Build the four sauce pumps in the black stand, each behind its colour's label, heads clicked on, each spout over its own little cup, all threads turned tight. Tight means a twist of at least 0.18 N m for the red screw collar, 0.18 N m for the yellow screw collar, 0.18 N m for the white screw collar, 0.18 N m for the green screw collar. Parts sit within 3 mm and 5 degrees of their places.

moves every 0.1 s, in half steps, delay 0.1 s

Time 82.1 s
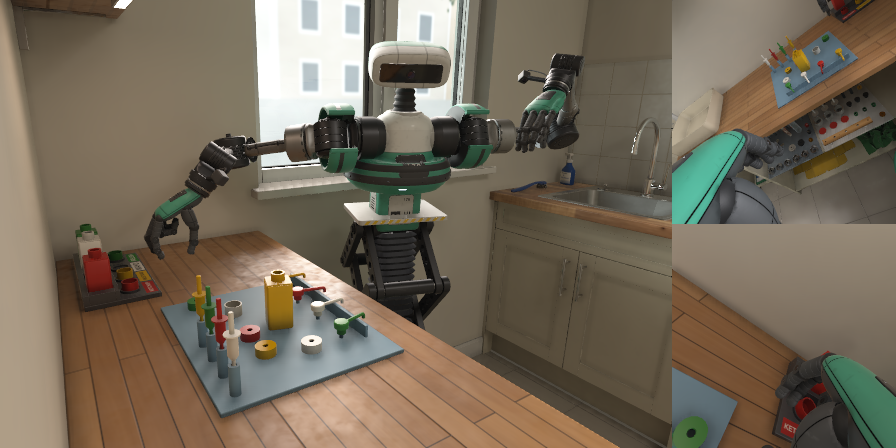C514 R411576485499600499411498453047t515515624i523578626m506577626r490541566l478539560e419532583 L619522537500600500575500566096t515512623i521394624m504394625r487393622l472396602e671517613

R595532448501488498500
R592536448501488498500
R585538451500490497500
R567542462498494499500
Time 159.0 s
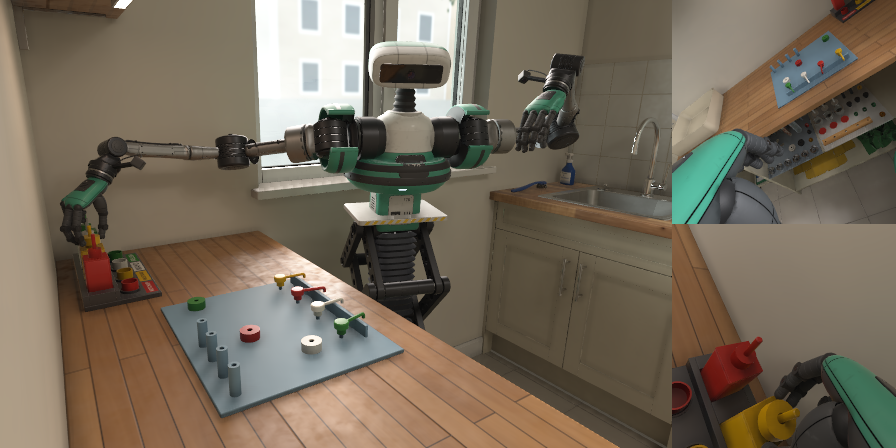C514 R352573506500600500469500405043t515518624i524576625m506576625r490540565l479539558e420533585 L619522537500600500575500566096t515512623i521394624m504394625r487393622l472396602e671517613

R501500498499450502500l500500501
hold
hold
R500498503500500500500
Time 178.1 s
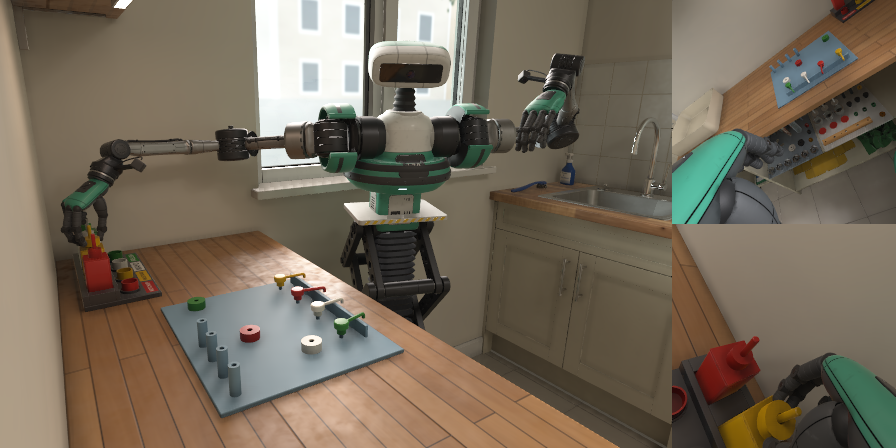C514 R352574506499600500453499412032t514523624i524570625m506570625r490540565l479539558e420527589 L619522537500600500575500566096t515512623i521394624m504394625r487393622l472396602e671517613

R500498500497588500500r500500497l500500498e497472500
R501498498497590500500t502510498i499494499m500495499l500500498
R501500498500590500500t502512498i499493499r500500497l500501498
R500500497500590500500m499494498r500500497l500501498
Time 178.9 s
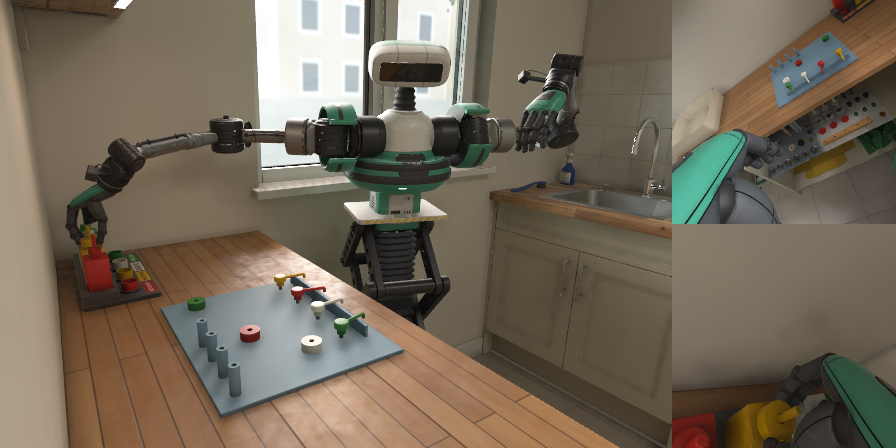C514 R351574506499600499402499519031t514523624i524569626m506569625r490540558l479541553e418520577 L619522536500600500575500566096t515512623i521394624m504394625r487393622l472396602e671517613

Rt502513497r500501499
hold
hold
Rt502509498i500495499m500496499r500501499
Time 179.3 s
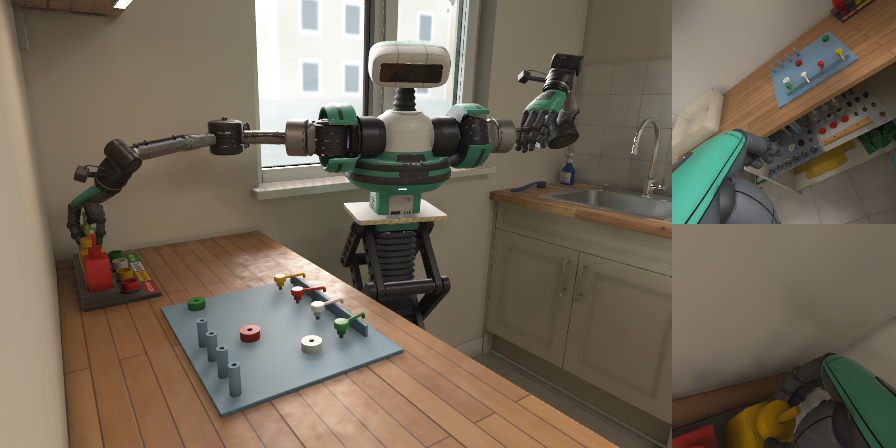C514 R351575506499600499404499527031t514523624i524570626m506569625r490541557l478542551e418521574 L619522537500600500575500566096t515512623i521394624m504394625r487393622l472396602e671517613

Rt501503500i500498500m500499500r500501500
Rt500499500i500501500m500501500r500499500
R500500500500494500500t500499500i500501500m500501500
R500500500500456500500t500499500i500502500m500502500
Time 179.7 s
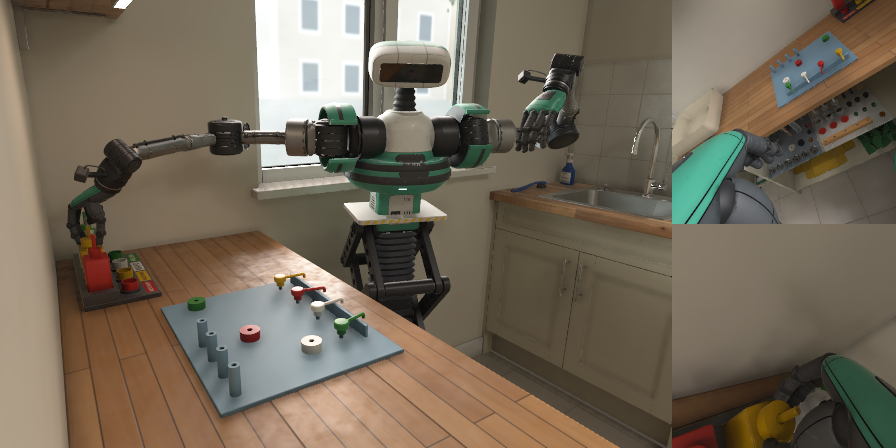C514 R351574506499600500404499527033t514522624i524570626m506570625r490542557l478542551e418521574 L619522536500600500575500566096t515512623i521394624m504394625r487393622l472396602e671517613

R500498500503412500500t500498500i500503500m500503500
R500498503502392501500t500496500i500506500m500505500r500500502l500499501
R500498503500392500500r500500504l501498503
R500498503500400500500i500502499r500499504l500498505
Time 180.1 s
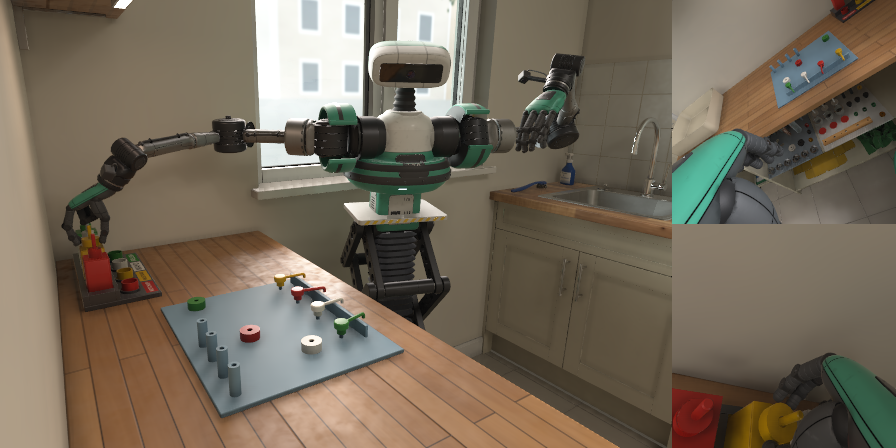C514 R352574505499600501403499474039t514519624i524574626m506573625r490541557l478541552e419520586 L619522536500600500575500566096t515512623i521394624m504394625r487393622l472396602e671517613

R500500500498408499500t501500500m501501500r500500506l500500504
R498500499498412499500l500500502
R498500499500412500500l500500502
R500500500500412500500r500500502
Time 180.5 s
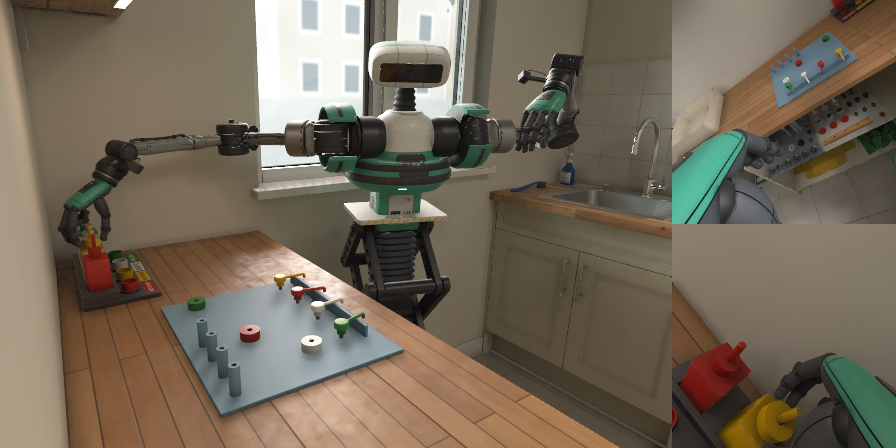C514 R352574506499600501443500418043t515518624i524576625m506576625r490540564l478540556e420524589 L619522537499600500575500566096t515512623i521394624m504394625r487393622l472396602e671517613

R501498498497438500500l500500502
R501498498497474500500
R502500501500494500500l501500501
hold
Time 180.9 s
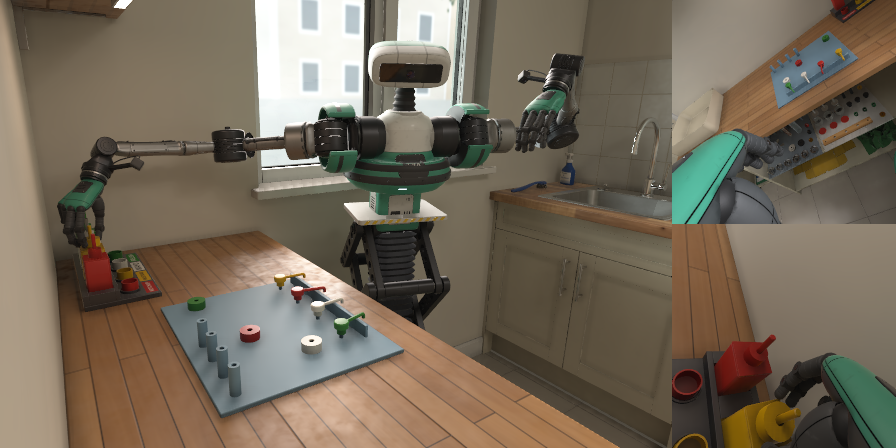C514 R351574505499600499484499401043t515518624i524576625m507576625r490540566l478540558e419527581 L619522536500600500575500566096t515512623i521394624m504394625r487393622l472396602e671517613

Rt500501500i500499500m500499500l501499501
Rt500507500i500494500m500493500
R500500500500498500500t500508500i500492500m500492500
R500500500500500500500t501511498i499495499m500495498r500500499l500500499
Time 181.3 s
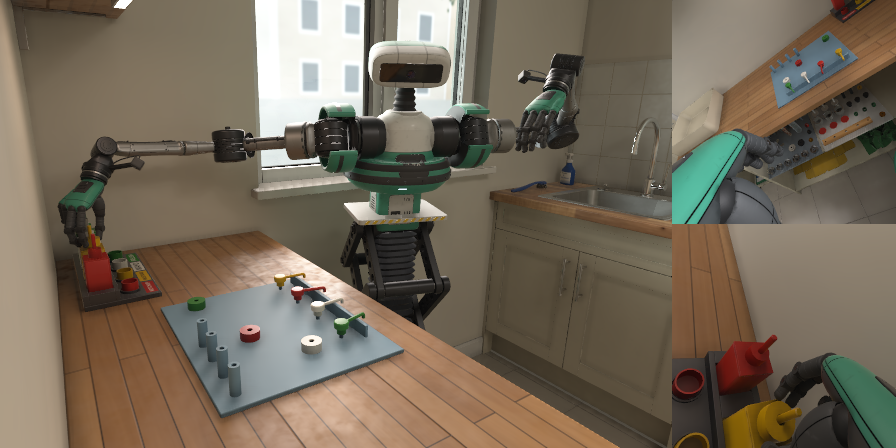C514 R352574505499600499484499401039t515520624i524574625m507574625r490540566l479539559e419528581 L619522537500600500575500566096t515512623i521394624m504394625r487393622l472396602e671517613

R500500500500504500500t502523494i499490498m499491497r500500497l500500498
R499500502500514500500t503535487i498485496m499485494l501500497
R500498500500526500500i498483495m499484494r500500497
R500498500500544500500t504534487i498481495m500483494r500500497l501501497e502496534
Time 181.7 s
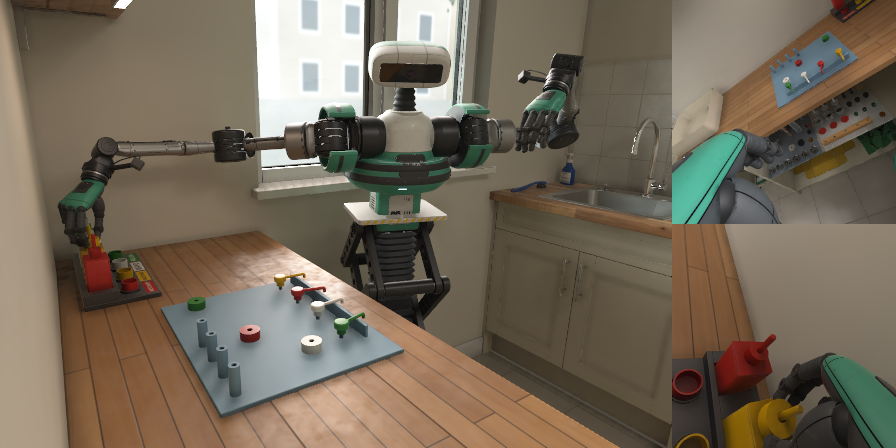C514 R352574506499600499480499402030t515526624i524571625m506570625r490540564l479539558e419527583 L619522537500600500575500566096t515512623i521394624m504394625r487393622l472396602e671517613

R500498500500558500500r500500497
R500498500499566502500r500500497l500500498
R500498500499570502500r500500497l500500498
R500498500497570500500
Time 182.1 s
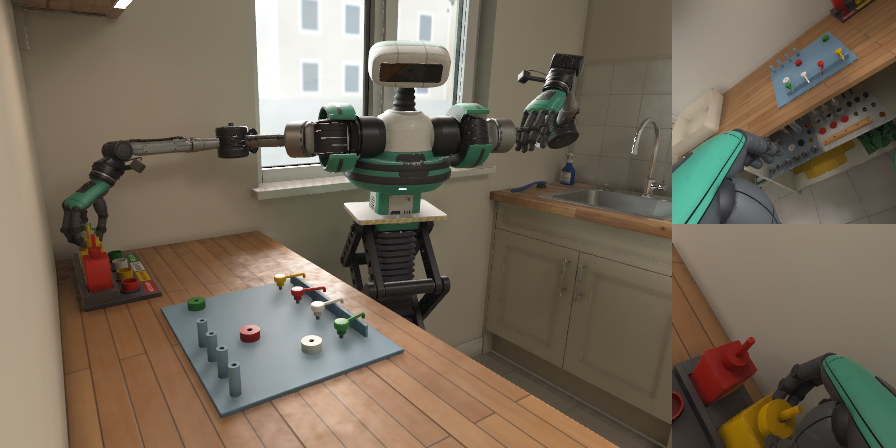C514 R352574506499600500444500417029t514526624i525570625m507569625r491540560l479540555e420524590 L619522537500600500575500566096t515512623i521394624m504394625r487393622l472396602e671517613

R498498499498570499500
R500500497498570499500t506533487i497483495r499501498l500501498e497486480
R500500497500572500500
R501500498500572500500t508531488i497484495m498484494
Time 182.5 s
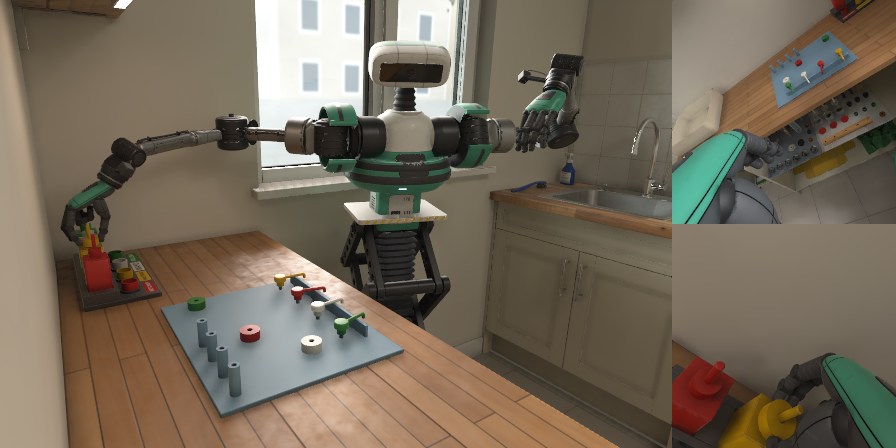C514 R352575506499600500410499456029t512526624i525569625m507570625r490540558l479540553e419518589 L619522537500600500575500566096t515512623i521394624m504394625r487393622l472396602e671517613

R500500500499570502500t510531489i497485496r500502499l500501499
R499500502500552500500t513530490i497487496
R499498502500524500500t516529490m499484494
Rt517527491i497488497m500485495r500501500
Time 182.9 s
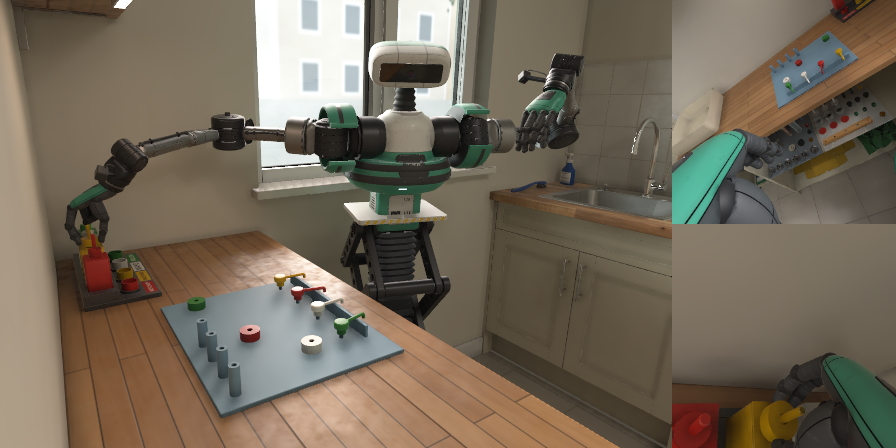C514 R352575505499600500400499501028t506526623i525568625m505570625r490542556l478541551e418517581 L619522536500600500575500566096t515512623i521394624m504394625r487393622l472396602e671517613

Rt518527491i497489497
Rt513525492i497490497m500487495
Rt505511498i499496499m500494498
R499500502500500500500t498500500i500500499m499500500
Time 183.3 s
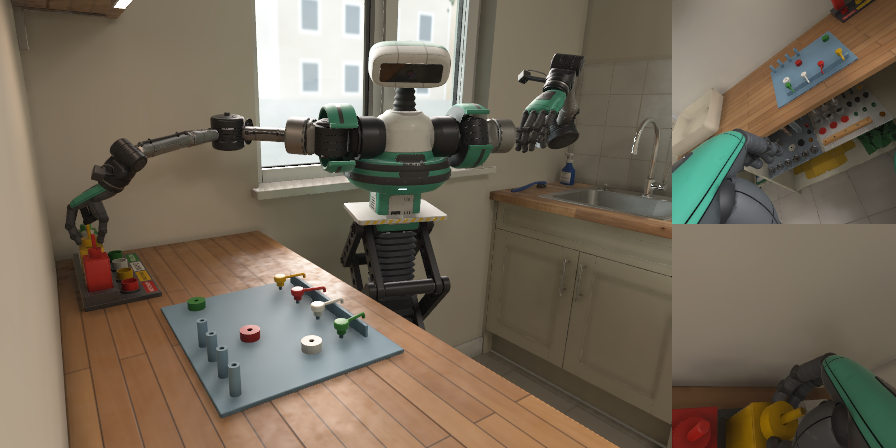C514 R352575505499600500400499503029t512525624i524568625m506571625r490543556l478541551e418517580 L619522536500600500575500566096t515512623i521394624m504394625r487393622l472396602e671517613

R499500502500502500500t498499500i500501500m500501500
R500500500500504500500t499499500i500502500m500502500
Rt500499499i500502500
R501500498500498500500t500497499i500504500m500504500
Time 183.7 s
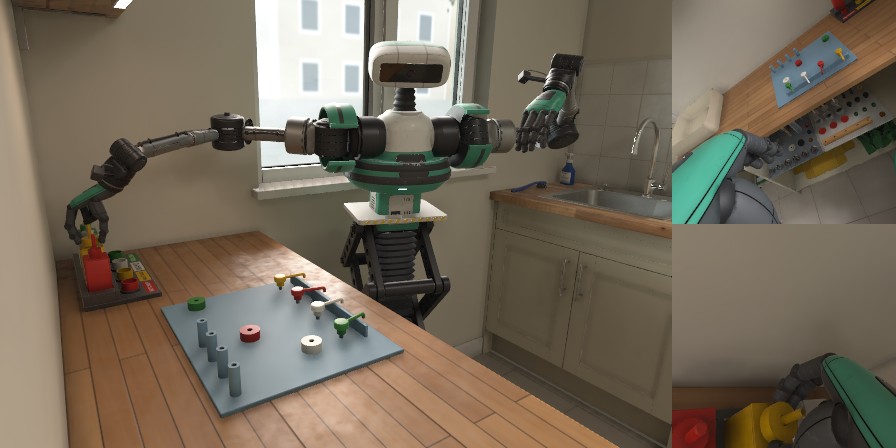C514 R351575506499600500400499504034t509523624i525570625m506573626r490543556l478541551e418517580 L619522537500600500575500566096t515512623i521394624m504394625r487393622l472396602e671517613

R500488500t503493500i499506501m500505500r500498503l500500503
R500470500500500500500t504495501m500502500r500497504l500499503
R500452500500502500500t504498501i499502500r500498506l501498506
R500438500m501499500l500499504
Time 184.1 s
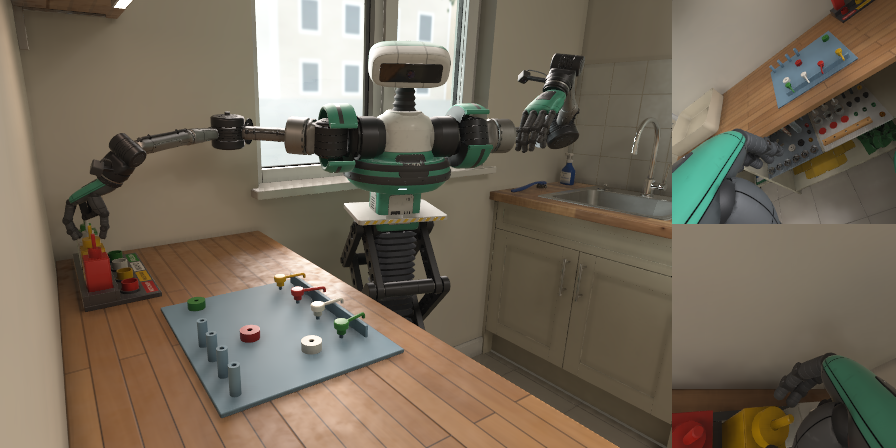C514 R351570505499600500400499503044t512517624i524576626m506576626r490540560l478541554e418517581 L619522537500600500575500566096t515512623i521394624m504394625r487393622l472396602e671517613

R502452501t502501500l500500503
R502480501r500500502l500500502
Rr500500502
Rr500500502
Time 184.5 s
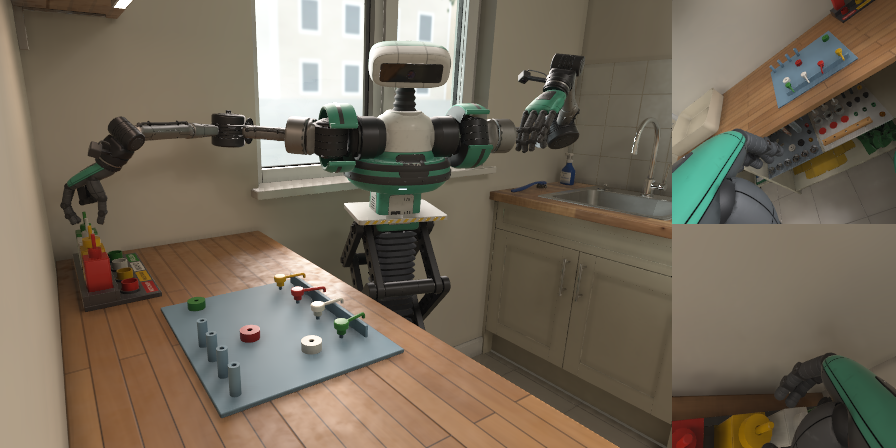C514 R352562506499600500400499504043t514518624i524575625m507576626r490540564l478540558e418516581 L619522537500600500575500566096t515512623i521394624m504394625r487393622l472396602e671517613

Rt500499500i500501500m500501500r500500502l500500501
R518488499500498500500t500497500i500503500m500503500e500506507
R544470497500494500500i500503500
R571470488500486500500
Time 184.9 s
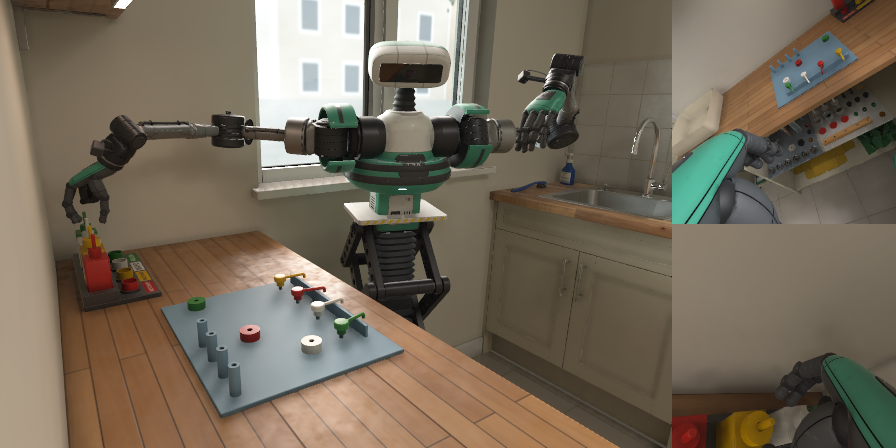C514 R354561505499600500400499502046t514516624i524577625m507578626r490540566l478540559e419517581 L619522536500600500575500566096t515512623i521394624m504394625r487393622l472396602e671517613

R590484472501474498500
R597500459501464498500
R594510452501462498500
R589514449501462498500
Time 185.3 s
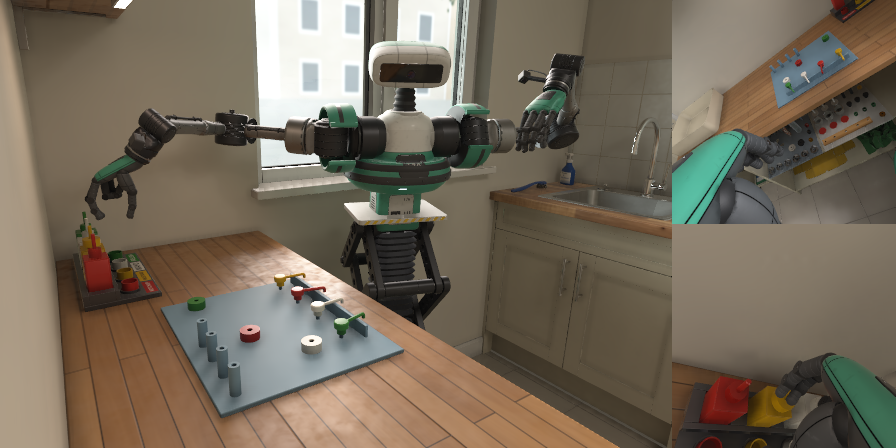C514 R373558499498600500402498482048t514515624i524578625m507579626r490540566l478540559e419516587 L619522537500600500575500566096t515512623i521394624m504394625r487393622l472396602e671517613

R584516450501462498500
R581518450500462497500
R577520452500462497500e497512490
R574520453501462498500
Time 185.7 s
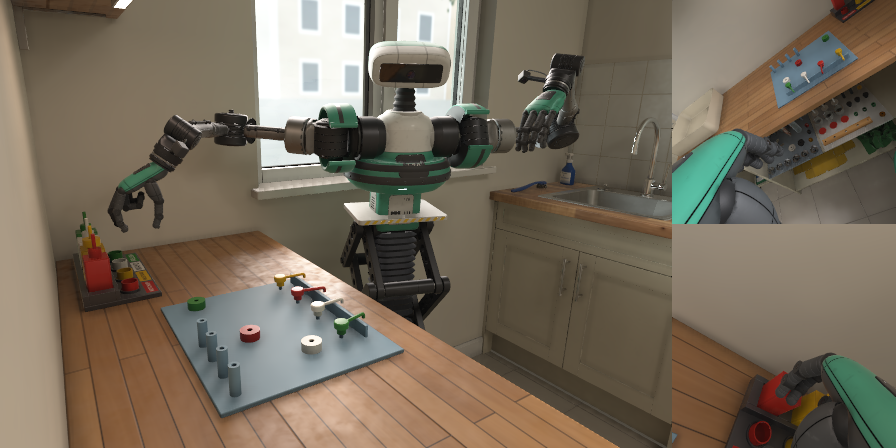C514 R391562489499600500411499455048t514515624i524578625m507579626r490540566l478540559e419516586 L619522537500600500575500566096t515512623i521394624m504394625r487393622l472396602e671517613

R573520451500462500500
R573524451500462500500
R571522453498462499500
R570524452500462497500
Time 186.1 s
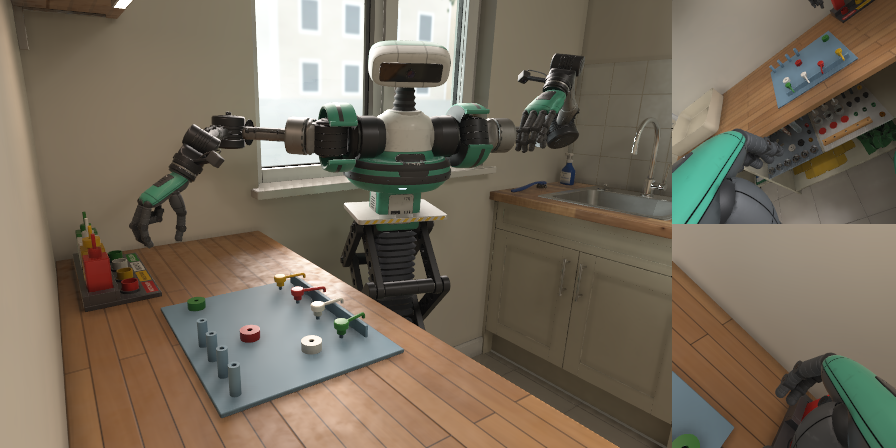C514 R407567478499600500427499431048t514515624i524578625m507579626r490540566l478540559e418517582 L619522537500600500575500566096t515512623i521394624m504394625r487393622l472396602e671517613

R570524452501462498500
R570526452500462500500
R571528450498462499500
R571530448498462499500
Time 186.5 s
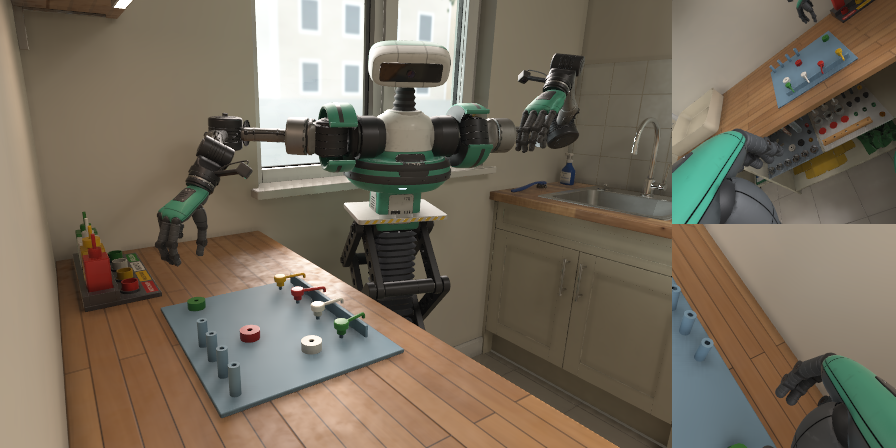C514 R423572468499600500450500414048t514515624i524578625m507579626r490540566l478540559e418518574 L619522537500600500575500566096t515512623i521394624m504394625r487393622l472396602e671517613

R571532448500462500500
R573534447500462500500
R575536445498464499500
R576542444498464499500
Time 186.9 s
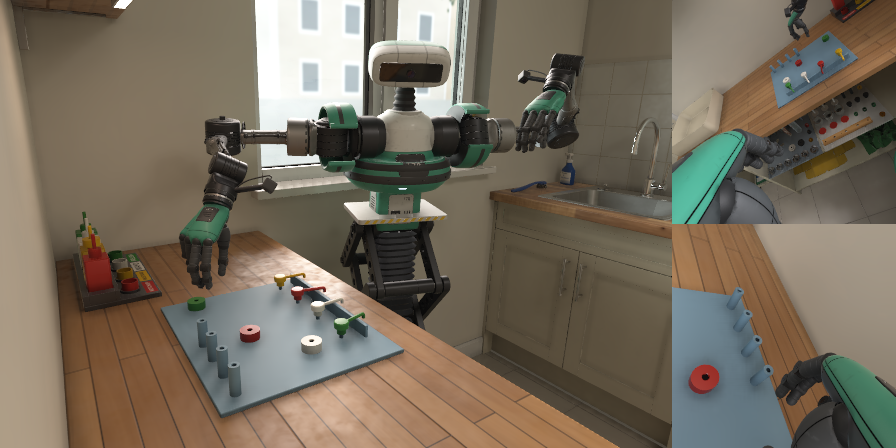C514 R439580456500600500476500403048t514515624i524578625m507579626r490540566l478540559e419520563 L619522537500600500575500566096t515512623i521394624m504394625r487393622l472396602e671517613

R576548444500464500500
R564550453500474500500
R546550464498486499500
R524534480
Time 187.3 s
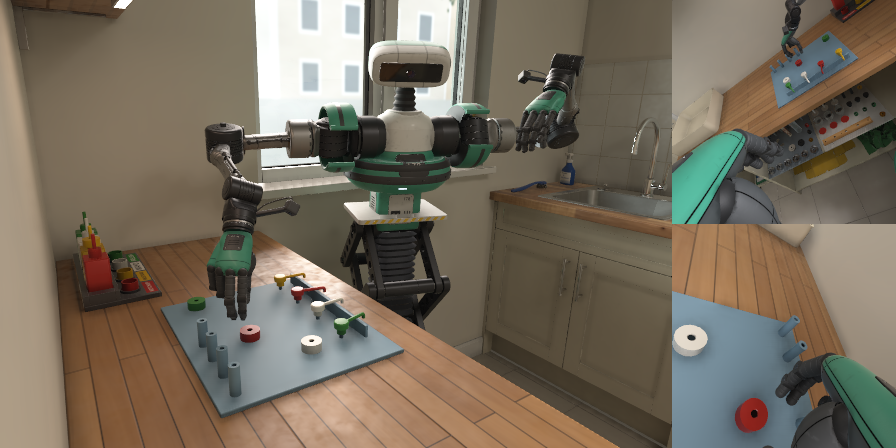C514 R454590446500600501498501400048t514515624i524578625m507579626r490540566l478540559e423523549 L619522536500600500575500566096t515512623i521394624m504394625r487393622l472396602e671517613

R509514494
hold
hold
R500514503
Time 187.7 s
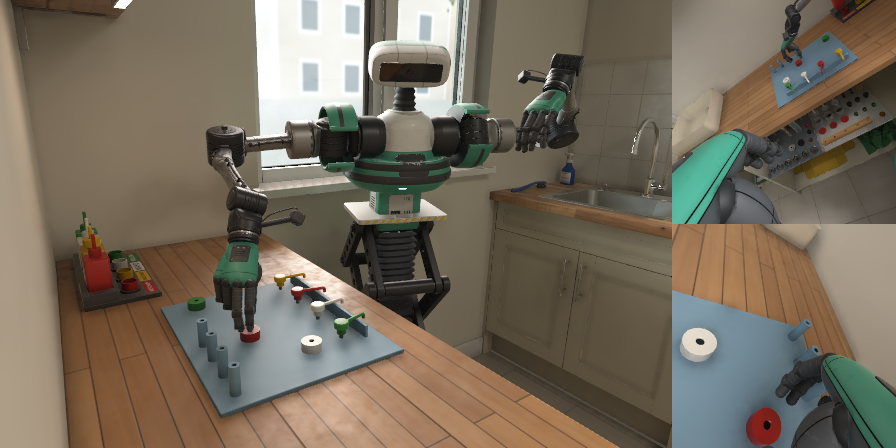C514 R456593444500600500499500400048t514515624i524578625m507579626r490540566l478540559e425525545 L619522537500600500575500566096t515512623i521394624m504394625r487393622l472396602e671517613

R502530501500498500500
R500534500
R500526500
R499514502
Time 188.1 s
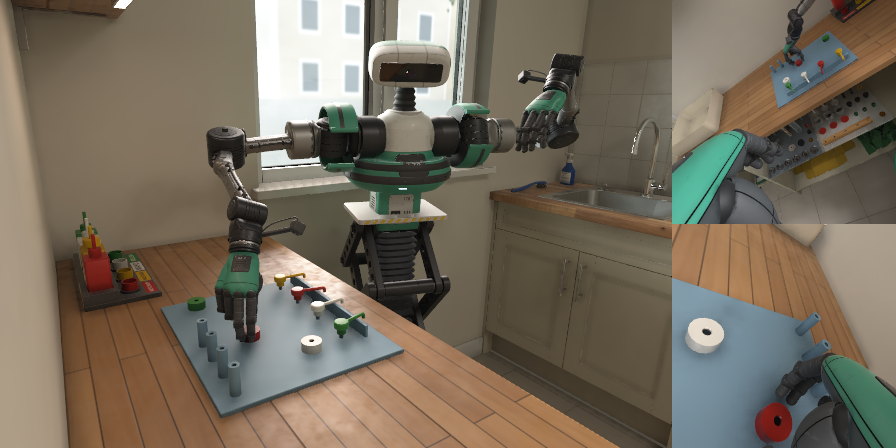C514 R456599444500600500500500400048t514515624i524578625m507579626r490540566l478540559e425525544 L619522536500600500575500566096t515512623i521394624m504394625r487393622l472396602e671517613

R499504502
hold
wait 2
Rt501504500i500498500m500496499
R500500500499498502500t501509500i500492500m500491499
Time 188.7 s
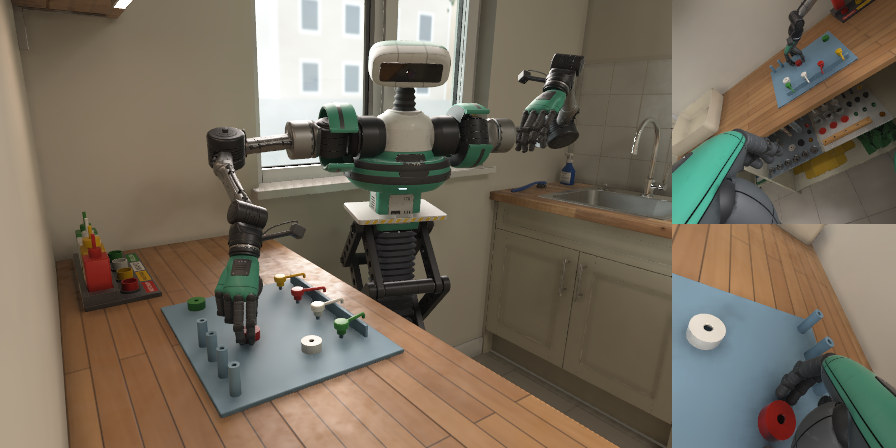C514 R456600444500600500500500400048t515515624i524578625m507579626r490540566l478540559e425526544 L619522536500600500575500566096t515512623i521394624m504394625r487393622l472396602e671517613

R500500500499500502500t500512500i500488500m500488500
R499494502500504500500t500504500i500495500m500496500
R488472506t500504499r500500499
R471448513500500500500t501509498i499500499m499498498r500500497l501500498
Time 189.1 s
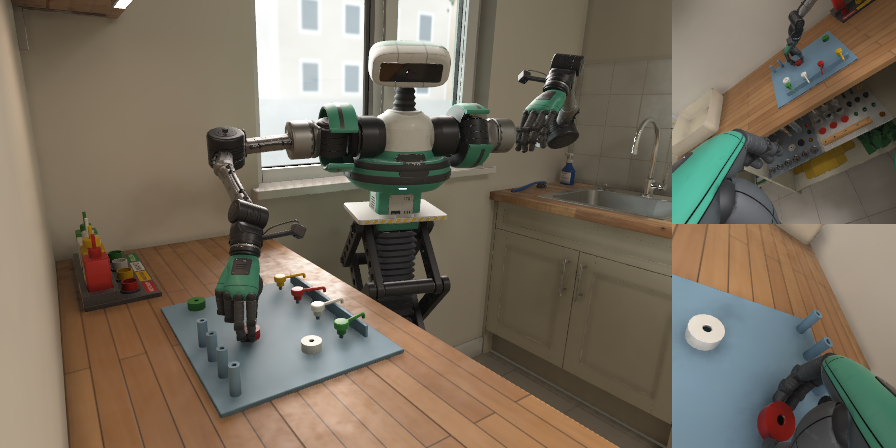C514 R456599444500600500499500400034t515522625i524570625m507571626r490540566l478540559e425526544 L619522536500600500575500566096t515512623i521394624m504394625r487393622l472396602e671517613

R451436523500498500500t501512497i499497499m499495498
R432438532t501510498r500500497l501501497
R421442537t500511498i500494499m500493498r500500497
R417448539t500510498r500500497l500500498e483488557
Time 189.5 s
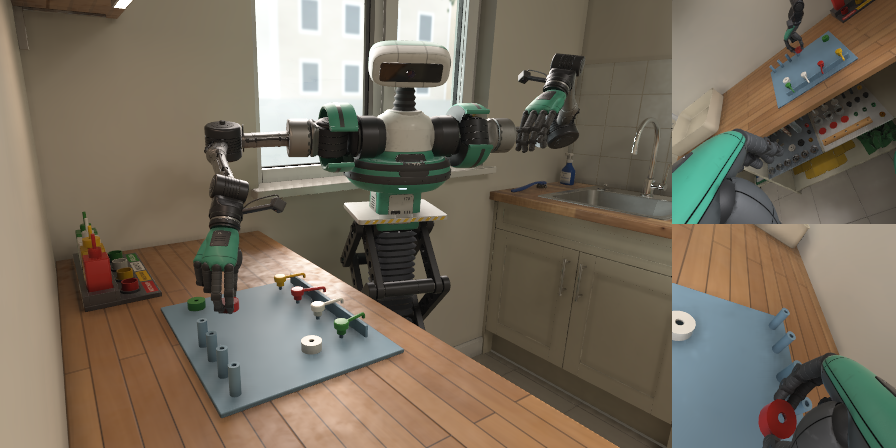C514 R444586450499600499500499400032t516525624i523571625m506571625r490540562l479540556e421522553 L619522537499600500575500566096t515512623i521394624m504394625r487393622l472396602e671517613

R414452539i500494499r500500497l500500498e488494558
R413454538m500493498r500500497l500500498e492494551
R412456540e494496545
R412458542r500501498l500501498
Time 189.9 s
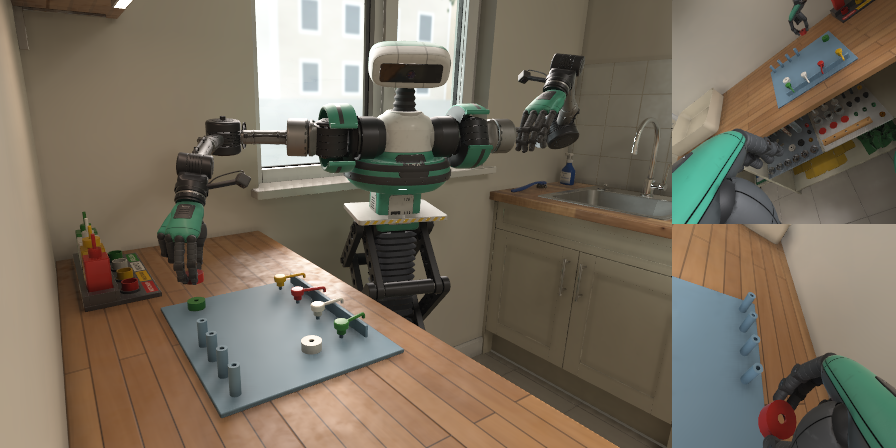C514 R425576458500600499500499400031t515524624i524570625m506571625r490540559l479540554e419520565 L619522536500600500575500566096t515512623i521394624m504394625r487393622l472396602e671517613

R413460541
R411462541
R411462541t500511497r499501499l500501498
R411464541
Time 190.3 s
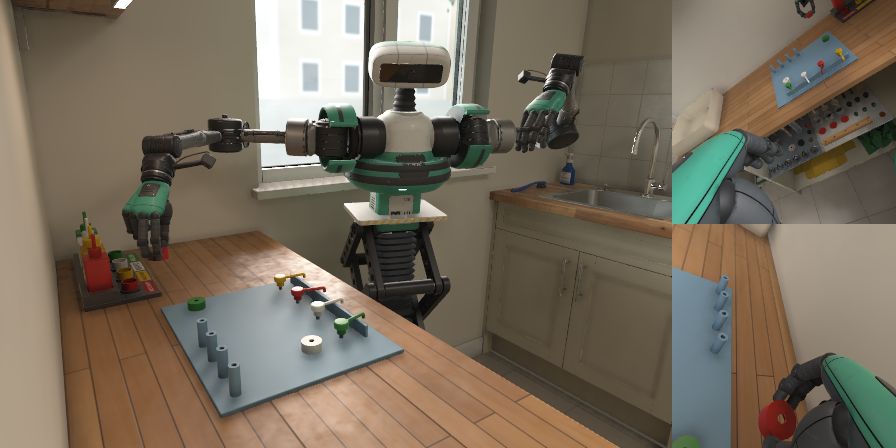C514 R406567467500600499500499400031t515524624i524570625m506571625r490541557l478541552e418519573 L619522537500600500575500566096t515512623i521394624m504394625r487393622l472396602e671517613

R411468541
R409470543t501511498r500502499
R408470542
R408474542
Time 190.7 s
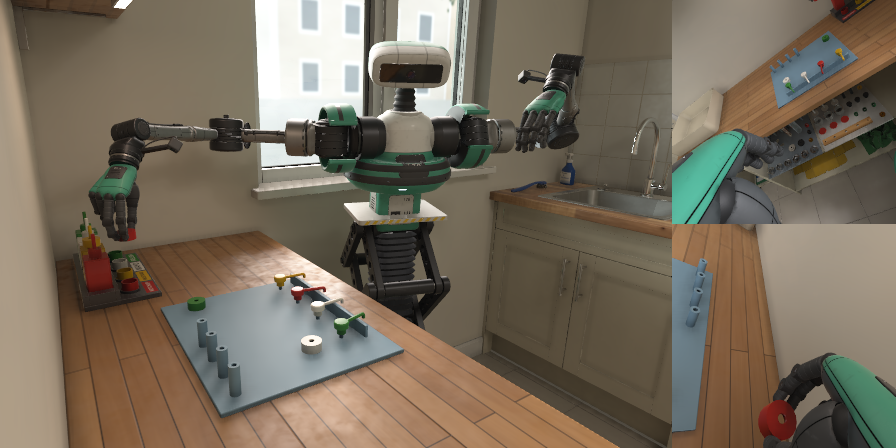C514 R386560476500600499500499400031t515524624i524570625m506570625r490542556l478542551e418519576 L619522537500600500575500566096t515512623i521394624m504394625r487393622l472396602e671517613

R409480543
R413486541
R428502534
R448514524
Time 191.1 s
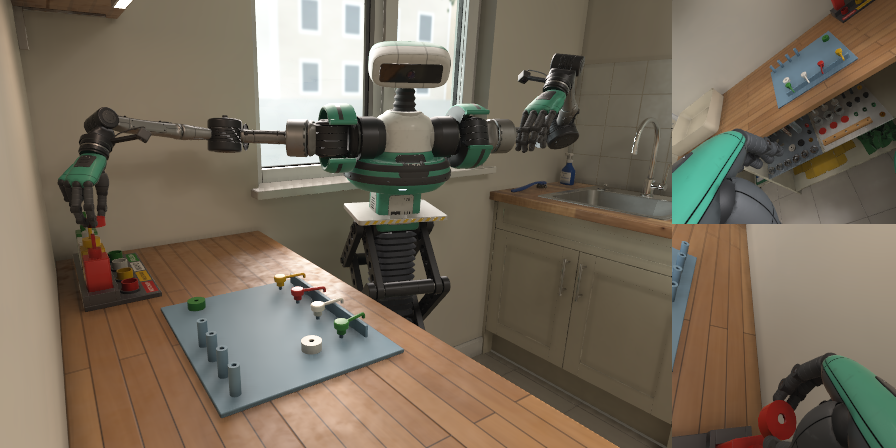C514 R366556484500600499500499400031t515524624i524570625m506570625r490543556l478542550e418519572 L619522537500600500575500566096t515512623i521394624m504394625r487393622l472396602e671517613

R473512513
R492504504
hold
hold
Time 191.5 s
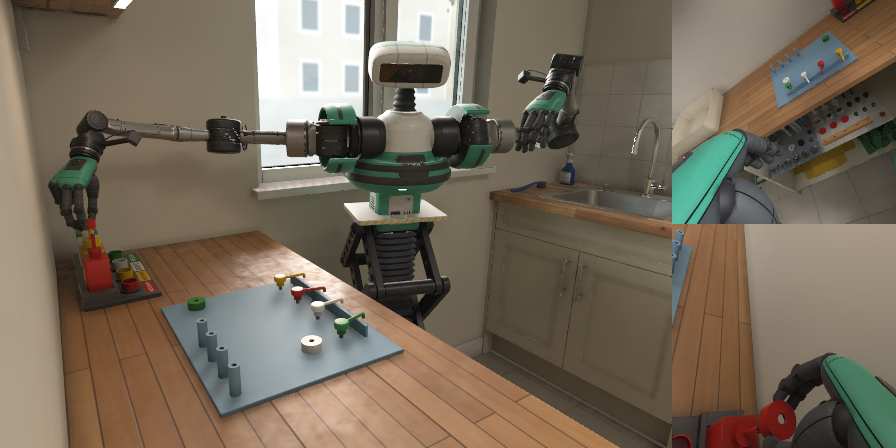C514 R361559487500600499500499400031t515524624i524570625m506570625r490543556l478542550e418520568 L619522536500600500575500566096t515512623i521394624m504394625r487393622l472396602e671517613

R507510508499502502500
R512520514
R509526511499502502500
R502528504
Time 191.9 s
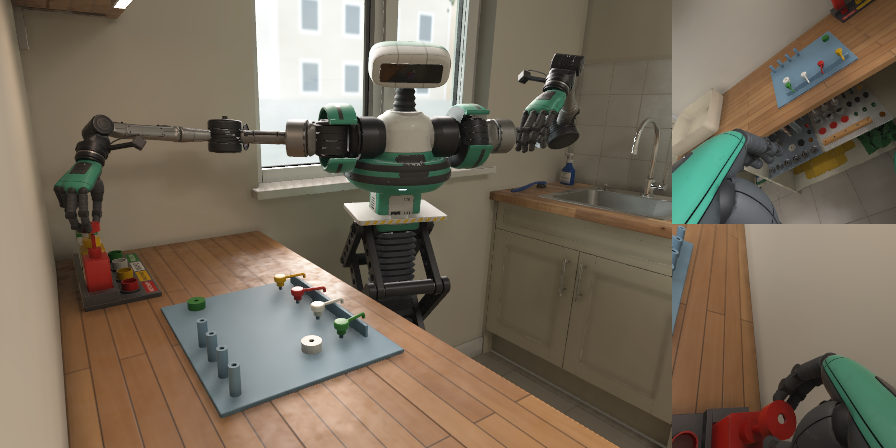C514 R363562489499600499499499400031t515524624i524570625m506570625r490543556l478542550e418520572 L619522536500600500575500566096t515512623i521394624m504394625r487393622l472396602e671517613

R500524500
R500518500
R500514500
R500510500
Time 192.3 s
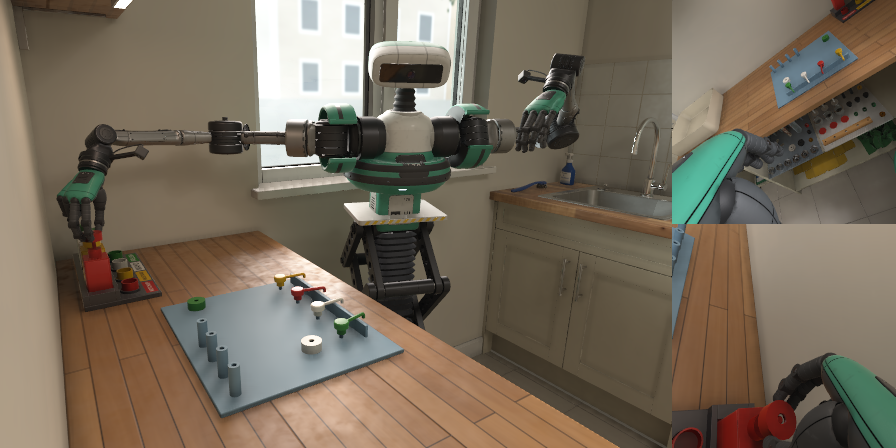C514 R363566489499600499499499400031t515524624i524570625m506570625r490543556l478542550e418521574 L619522536500600500575500566096t515512623i521394624m504394625r487393622l472396602e671517613

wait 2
R500500500
hold
R500502500
R500514500
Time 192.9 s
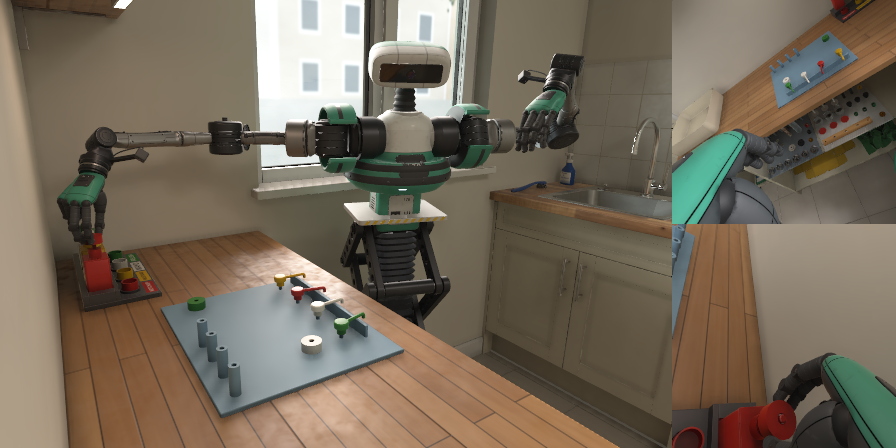C514 R363568489499600499499499400031t515524624i524570625m506570625r490543556l478542550e418521574 L619522536500600500575500566096t515512623i521394624m504394625r487393622l472396602e671517613

R500526500
R501528498
R500522500500504500500
R500512500500534500500e500500530
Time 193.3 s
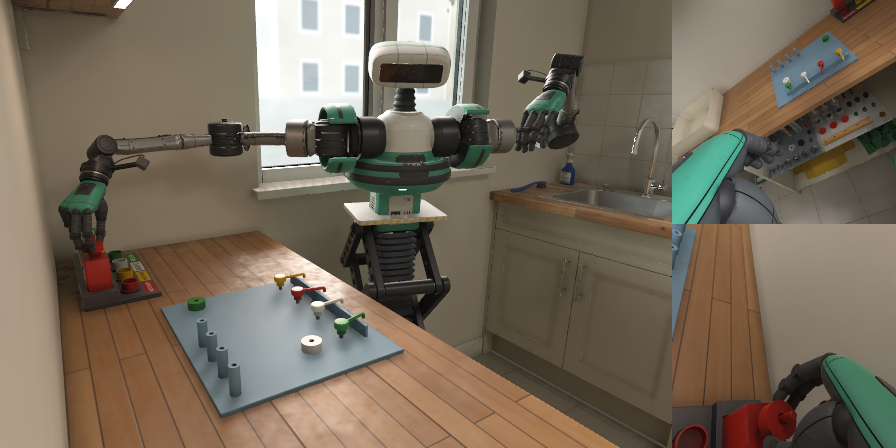C514 R363573488499600499499499400031t515524624i524570625m506570625r490543556l478542550e418522574 L619522537500600500575500566096t515512623i521394624m504394625r487393622l472396602e671517613

R502504501500566500500
R502502501500580500500
R500502500500582500500
R500502497499580502500
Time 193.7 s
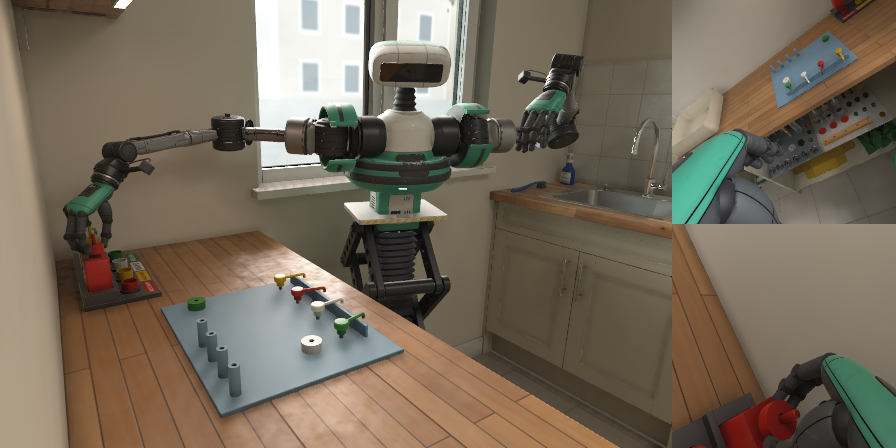C514 R363573489499600500453499412031t515524624i524570625m506570625r490543556l478542550e418518581 L619522537499600500575500566096t515512623i521394624m504394625r487393622l472396602e671517613

R501502498500584500500
R501502498500592500500e500492470
R500502497500600500500
R500502497500608500500
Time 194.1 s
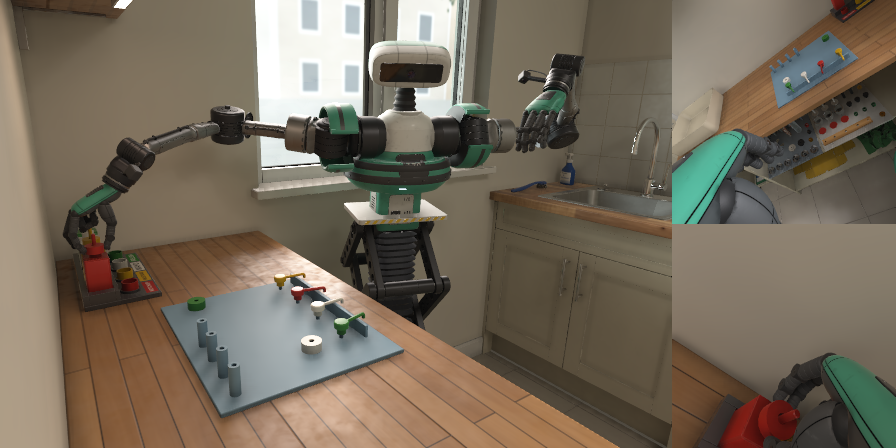C514 R363574489499600500409499458031t515524624i524570625m506570625r490543556l478542550e419513579 L619522537500600500575500566096t515512623i521394624m504394625r487393622l472396602e671517613

R500502497502614501500
R500502497502618501500
R501502498502610501500
R503502500503570500500t503512497i498495499
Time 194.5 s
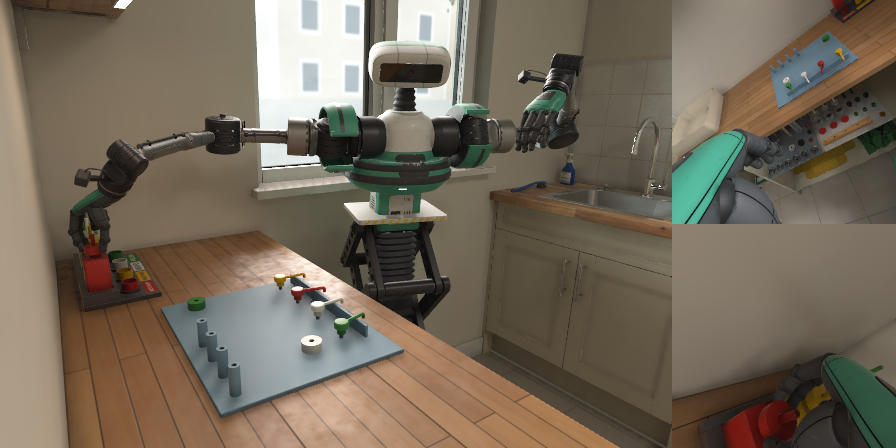C514 R363574488500600500408500539031t514524624i524570625m506570625r490543556l478542550e420518560 L619522537500600500575500566096t515512623i521394624m504394625r487393622l472396602e671517613

R502502501503528500500
R500502503502506501500
hold
hold
